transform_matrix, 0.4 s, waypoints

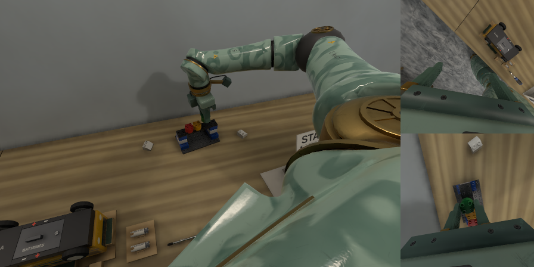R 442 -412 117, -6 -12 -99, -93 37 1, 30. L 371 374 427, 0 0 -100, 0 -100 0, 110. Base. Head -45 50. Camera 110 -55 600, 45 -45 -77, -71 -71 0
right matrix: -0.371 -0.927 -0.057 0.442 -0.919 0.375 -0.122 -0.412 0.135 0.007 -0.991 0.117; gripper: 0.030
left matrix: 1.000 0.000 0.001 0.371 0.000 -1.000 -0.002 0.374 0.001 0.002 -1.000 0.427; gripper: 0.110
base: 0.000 0.000 0.000
head: -0.786 0.873

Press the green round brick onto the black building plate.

right matrix: -0.378 -0.924 -0.059 0.440 -0.916 0.383 -0.122 -0.411 0.135 0.008 -0.991 0.105; gripper: 0.020
